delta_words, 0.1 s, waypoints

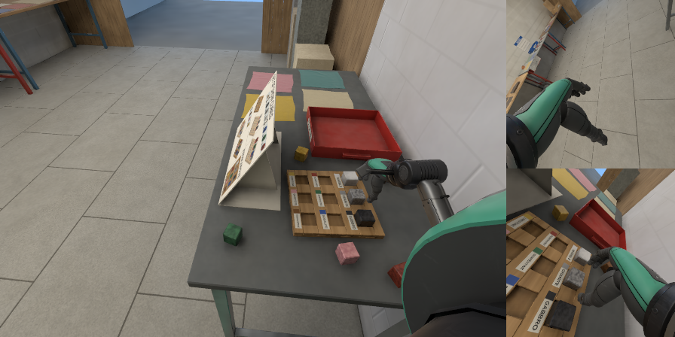R 339 509 457, 3 100 9, 8 -9 99, 65, tips 15 7 124, 23 86 126, 6 87 125, -10 40 66, -22 39 59. L -578 241 106, 0 100 0, 42 0 -91, 96, tips 15 12 123, 21 -106 124, 4 -106 125, -13 -107 122, -28 -104 102. Base. Head -25 42. Camera 593, 1 69 72, 100 -1 0

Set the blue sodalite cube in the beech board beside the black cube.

R right 38 up 14 near 57 tipnear 3 cw 8 tipright 3 open 1t500499500i500501500m500501500r500500500l500500500 L down 1 B500500500 E497500
